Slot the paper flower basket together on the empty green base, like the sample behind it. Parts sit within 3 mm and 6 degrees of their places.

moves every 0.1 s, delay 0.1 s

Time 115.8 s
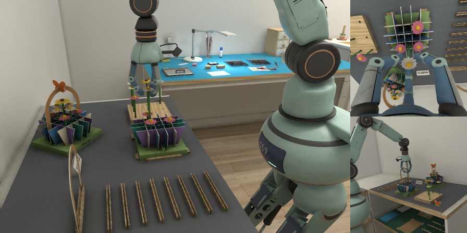C525 R482575451501600500463500407026t500479647i518511647m482511647e555466448

R500524500
R501516500
R501511500
R500509499
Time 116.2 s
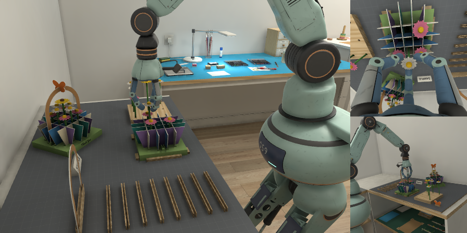C525 R482586451501600500463500407026t500479647i518511647m482511647e549469448

R502509498
R504508498
R503505498
hold
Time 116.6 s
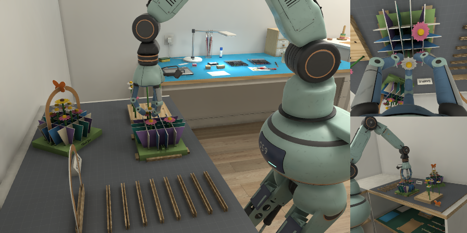C525 R483589450501600500463500407026t500479647i518511647m482511647e548470448

hold
R500500501499500500500
hold
hold
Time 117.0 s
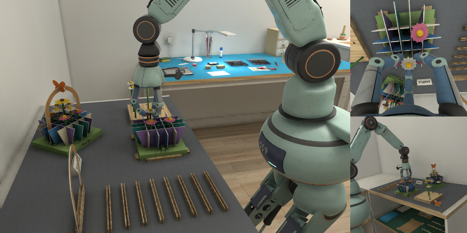C525 R483590450501600499463500407026t500479647i518511647m482511647e548470448

Rt500495500i505503500m495502500
hold
Rm496502500
hold
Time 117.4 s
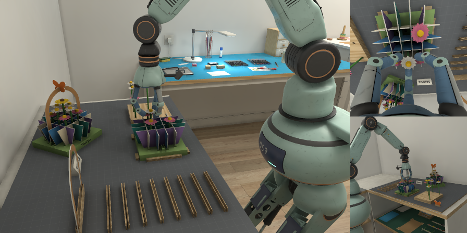C525 R483590450501600499463499407033t500475647i521512647m479512646e548470448

hold
hold
hold
R498500500
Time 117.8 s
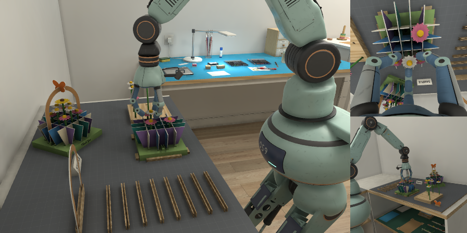C525 R483590450501600499463499407037t500474647i523513647m477513647e548470448

R496500501
R495500502
R496500502
R497500501
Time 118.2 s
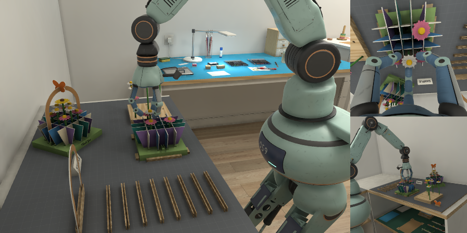C525 R481590451501600499463499407037t500474647i523513647m477513647e547470448

R497500501
hold
hold
hold
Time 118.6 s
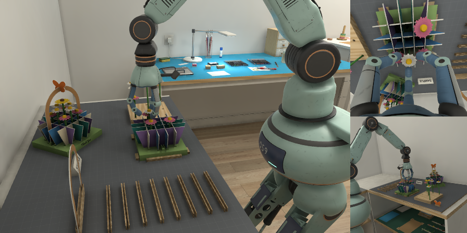C525 R480590451501600499463499407037t500474647i523513647m477513647e546471448

R500498499t500496500i503502500m497502500
R500496500
R500494500m497502500
R500491501
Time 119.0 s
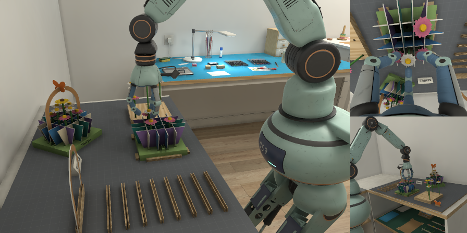C525 R480589451501600499463499407042t500471647i525515647m475514647e547471448

R499486504500502500500
R497483510500504500500
R492486521500509500500
R487491533501515500500
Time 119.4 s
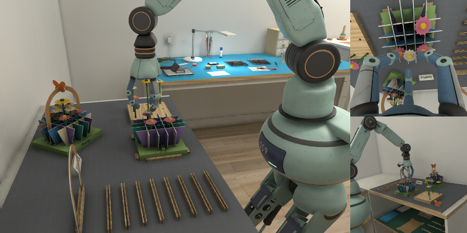C525 R480583453501600499460499408044t500470647i526515647m474515647e549469449

R484497539501518500500
R484500540500518500500
R484503540500518501500
R484505540501518501500
